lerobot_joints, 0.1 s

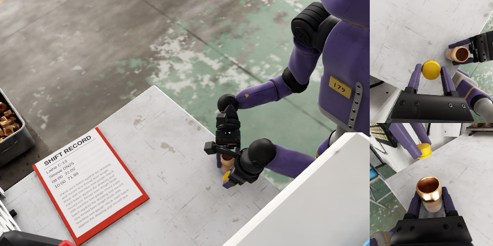R joints -4 8 20 102 -101 66 -73, 366 -153 987, 68 69 -26, 71 -71 0, 40. L joints 71 8 -71 77 -113 73 -4, 413 -89 1050, 18 -42 -89, -92 -38 -1, 40. Torso joints 480. Camera 784 349 2066, -31 -51 -80, -75 65 -12
{"right_j1.pos": -3.8, "right_j2.pos": 7.7, "right_j3.pos": 19.6, "right_j4.pos": 102.3, "right_j5.pos": -101.3, "right_j6.pos": 66.5, "right_j7.pos": -72.9, "right_grip.pos": 58, "left_j1.pos": 70.9, "left_j2.pos": 8.1, "left_j3.pos": -70.8, "left_j4.pos": 77.1, "left_j5.pos": -112.9, "left_j6.pos": 72.9, "left_j7.pos": -4.4, "left_grip.pos": 58, "t1.pos": 479.8}

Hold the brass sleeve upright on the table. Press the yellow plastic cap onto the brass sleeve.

{"right_j1.pos": -3.8, "right_j2.pos": 7.7, "right_j3.pos": 19.6, "right_j4.pos": 102.3, "right_j5.pos": -101.3, "right_j6.pos": 66.5, "right_j7.pos": -72.8, "right_grip.pos": 0, "left_j1.pos": 72.0, "left_j2.pos": 4.4, "left_j3.pos": -71.4, "left_j4.pos": 78.7, "left_j5.pos": -113.0, "left_j6.pos": 74.4, "left_j7.pos": -1.5, "left_grip.pos": 43, "t1.pos": 479.8}
